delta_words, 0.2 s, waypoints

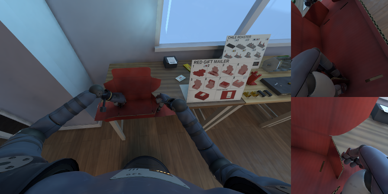R 85 573 389, -37 92 10, 5 -9 99, 91, tips 14 -6 124, 21 100 125, 4 100 125, -12 99 121, -28 100 105. L -177 586 381, -12 99 12, -95 -8 -29, 0, tips 13 -37 124, 18 -49 125, 4 -50 124, -12 -50 121, -27 -49 109. Base. Head 5 52. Camera 1404, 0 78 62, 100 0 0

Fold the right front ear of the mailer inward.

R down 2 away 2 cw 1 close 1t501501500i500499500m500500500r500500500l501500500 L left 4 down 12 away 3 tipnear 1 tipleft 1t505476490i501513494m500505498r501501499l499501499 B500500501
